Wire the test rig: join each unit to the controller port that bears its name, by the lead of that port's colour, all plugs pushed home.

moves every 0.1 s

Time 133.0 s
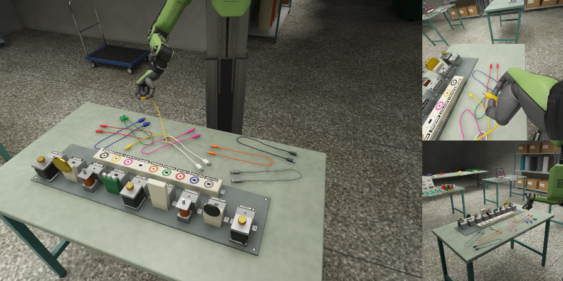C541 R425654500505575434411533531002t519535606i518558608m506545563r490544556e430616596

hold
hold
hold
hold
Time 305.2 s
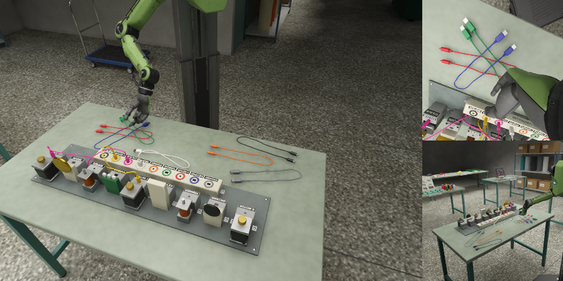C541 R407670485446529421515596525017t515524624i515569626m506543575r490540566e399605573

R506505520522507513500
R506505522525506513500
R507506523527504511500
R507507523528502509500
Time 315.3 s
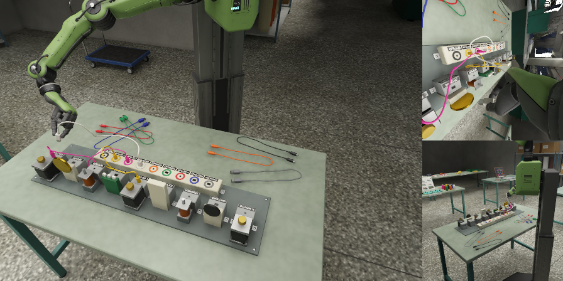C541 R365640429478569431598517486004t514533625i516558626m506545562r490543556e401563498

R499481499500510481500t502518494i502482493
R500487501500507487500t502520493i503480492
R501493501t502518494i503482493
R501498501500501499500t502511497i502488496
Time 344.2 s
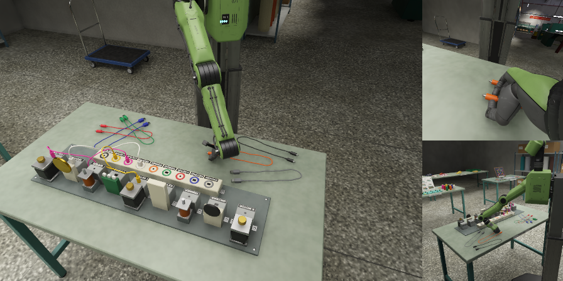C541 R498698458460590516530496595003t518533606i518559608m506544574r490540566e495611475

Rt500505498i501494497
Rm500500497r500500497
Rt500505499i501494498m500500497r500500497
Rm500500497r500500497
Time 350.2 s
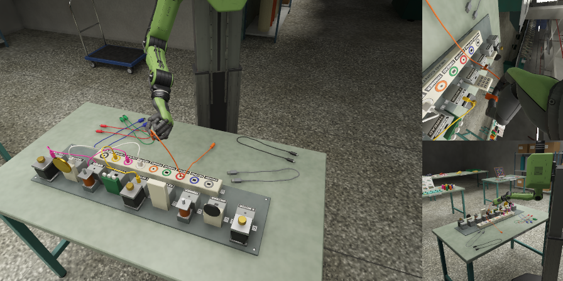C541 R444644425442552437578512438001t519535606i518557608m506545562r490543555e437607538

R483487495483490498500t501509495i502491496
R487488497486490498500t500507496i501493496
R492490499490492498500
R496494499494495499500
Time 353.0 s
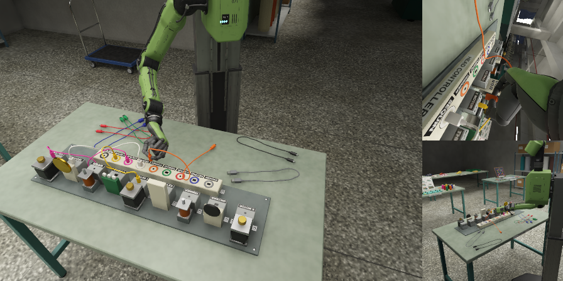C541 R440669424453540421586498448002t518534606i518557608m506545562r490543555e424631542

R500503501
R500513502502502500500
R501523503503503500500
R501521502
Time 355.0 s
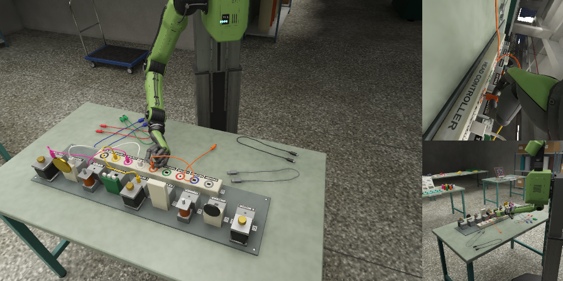C541 R440681425452540422585498447002t518534606i518558608m506545562r490543555e431635542

R499504500t502511495i502489495
Rt503513494i503488494
Rt503514492i503486492
R499504501t503518490i502482489m500500501r500500501
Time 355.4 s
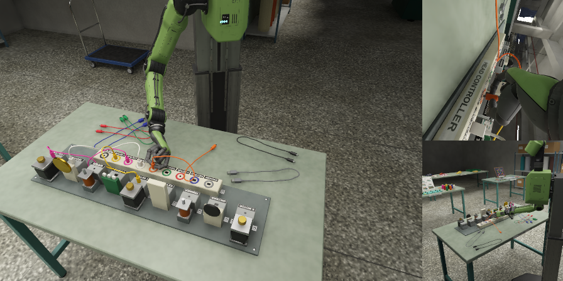C541 R440681424452541422585498447001t517535606i521558609m506545562r490543555e432635542

R498507501t502521487i499478484
R498508501t504522487i504478484
R498510501501501500500
R497511501
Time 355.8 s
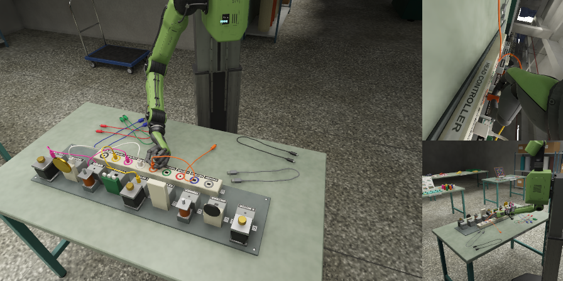C541 R440682425452540422585498447001t515536606i518557608m506545563r490543556e432635541

R496513502
R496515503
hold
hold
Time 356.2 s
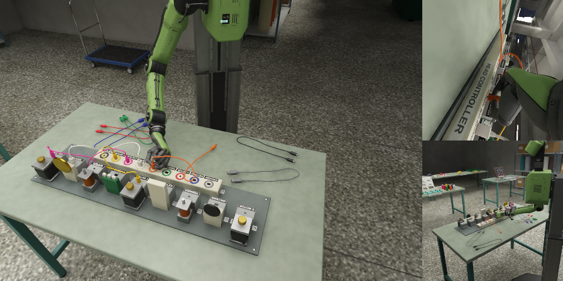C541 R440683425452540422585497447000t513536605i518557608m506545563r490543556e433636541

R496508501
R497504500
R497503500
hold
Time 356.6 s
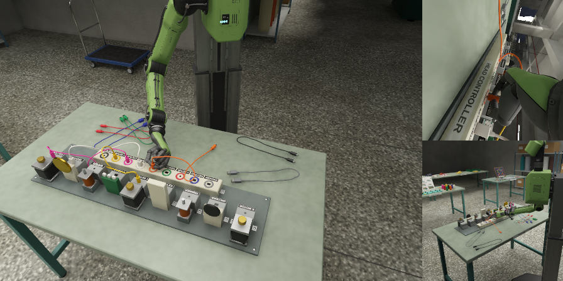C541 R440683425452541422585498447000t514536606i518557608m506545563r490543556e432636541

hold
R497503501t506523485i505477483
R496503501t507524483i506476481
R496506501t506524483
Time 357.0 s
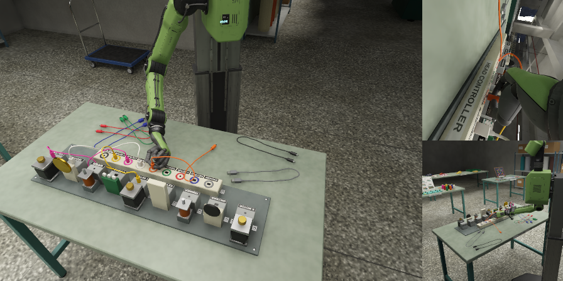C541 R440682425452541422585498447000t515536605i518557608m506545563r490543556e432635541

R496509502i506475481
R496511503
R495514503
R495517503
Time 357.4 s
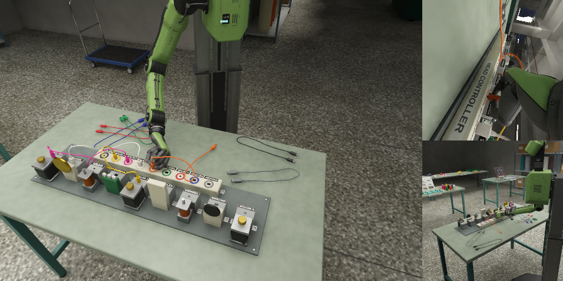C541 R440684425452540422585497447000t513537605i518558608m506545563r490543556e433636541

R495518504
R495515504
R495514504
R496509503
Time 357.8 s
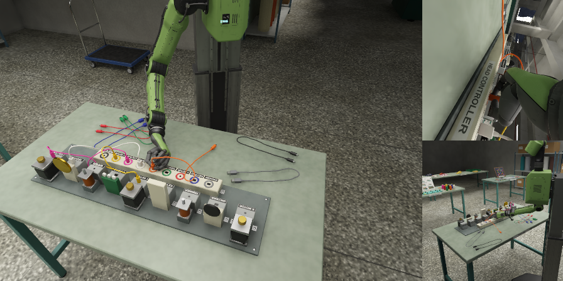C541 R440684425452540422585497447000t512537605i518558609m506545563r490543556e433636541

R496505502
R496504502
hold
hold
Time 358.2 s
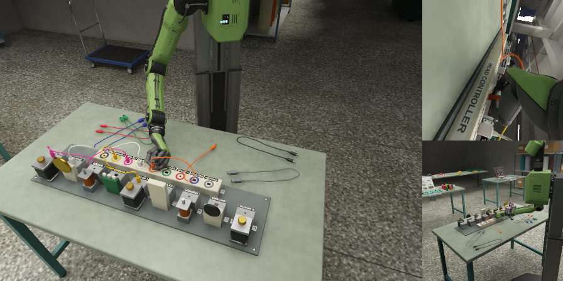C541 R440684425452541422585498447000t513537605i518558609m506545563r490543556e433636541

R498502501t504513493i503486492
R498500499500500500500t499500500i500499500
R498500499t500499500i500501500
R498500499t500497500i500502500
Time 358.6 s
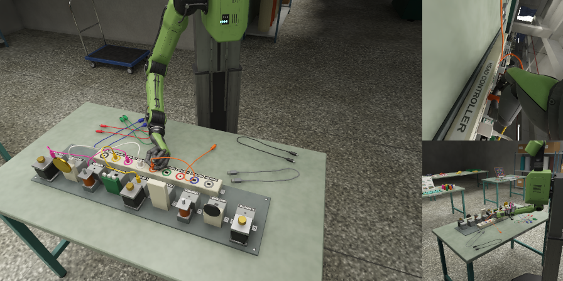C541 R439684425452541422584497447002t513535605i518560609m506545563r490543556e433636541

R500499501t500496501i500503500
R501498504t500493500i499507499m500499503r500499502
R504496508500499500500t502494501m500499506r500499505
R507494511500498500500t503497500i499504499r500499505
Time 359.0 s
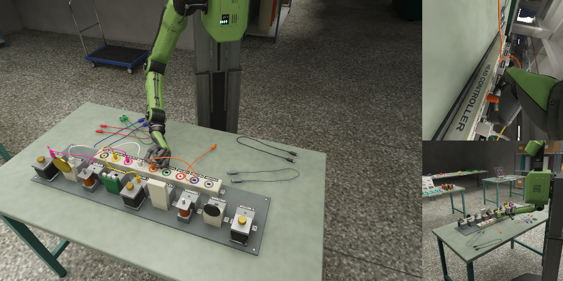C541 R441682427453541422585498448012t514528606i517566608m506544567r490542559e432635543

R508492513500497500500t503500501i500500499m500500506r500499506
R508492514500497500500t502501500i500499500m500500505r500499505
R505495509m500500505r500499504
R502498503t501500500
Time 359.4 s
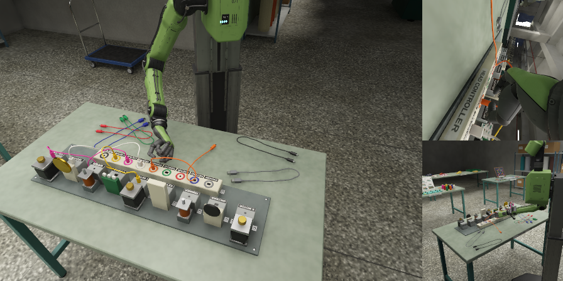C541 R443680431456541420587498451011t517529606i517566608m506544573r490541565e430633548

hold
hold
hold
R500500500500500500500
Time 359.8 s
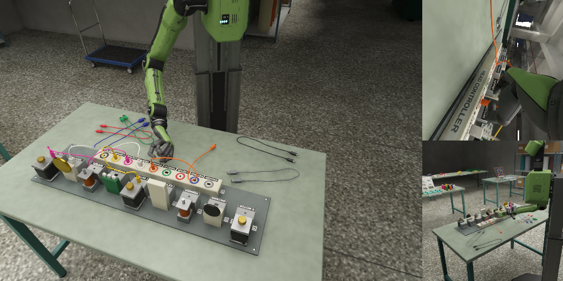C541 R443680431456541420587498451011t517529606i517566608m506544574r490541565e429633548

hold
hold
hold
hold
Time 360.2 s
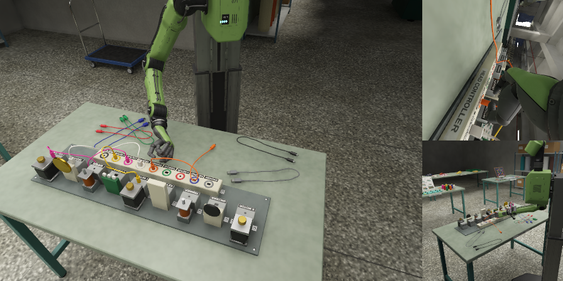C541 R443680431456541420587498451011t517529606i517566608m506544574r490541565e429633548

hold
hold
hold
hold
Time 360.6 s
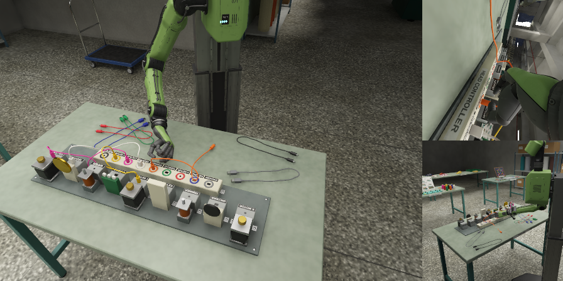C541 R443680431456541420587498451011t517529606i517566608m506544574r490541565e429633548

hold
hold
hold
R504489509502499499500t500498500i500501500
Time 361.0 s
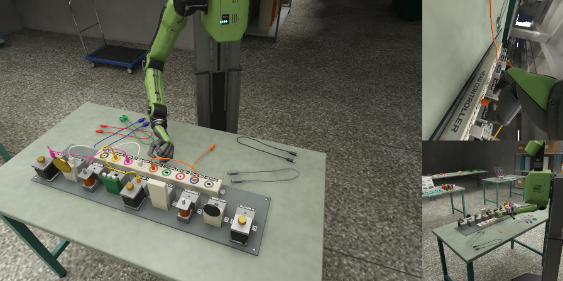C541 R443680431456541420587498451011t517529606i517566608m506544574r490541565e429633548

R507479518503497498500
R504478522502495492500
R500482522502494485500
R496488519504494480500
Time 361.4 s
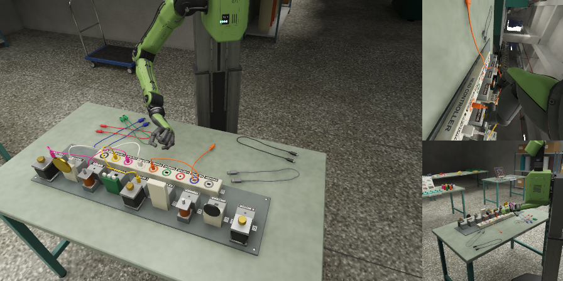C541 R445671440467549420589489456013t517527606i517567608m506544574r490541565e418624553

R493493515506494479500
R492494513507494480500
R492494513509494481500
R492494513512495481500
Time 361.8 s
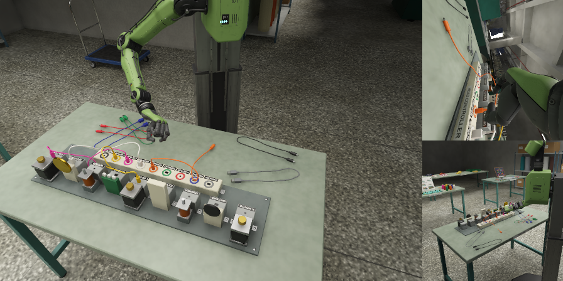C541 R443669447494566425585464462013t517527606i517567608m506544574r490541565e405610551

R490495513514495482500
R489495512515496483500
R488495511517498483500
R487495510519499484500
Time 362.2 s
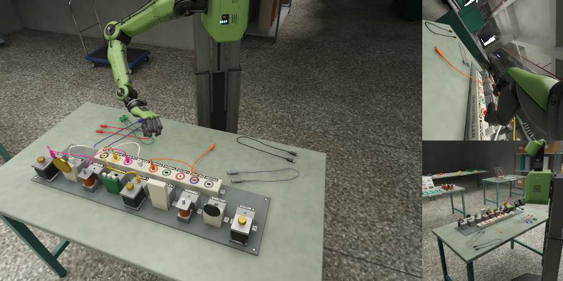C541 R439667453517581444576453456013t517527606i517567608m506544574r490541565e396597545

R486495510520500485500
R485495510521502486500
R485494509523503487500
R485494509524504488500
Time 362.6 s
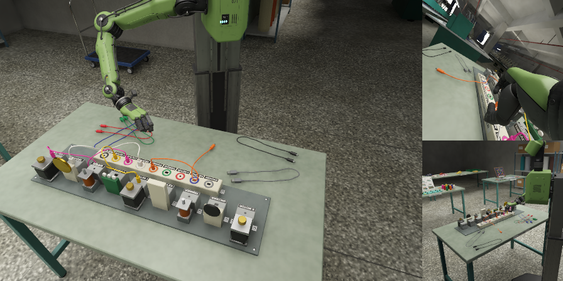C541 R434666457532589467567454441013t517527606i517567608m506544574r490541565e391585537

R484493509524505489500
R484493509524506489500
R484493509525507490500
R484493509526508492500
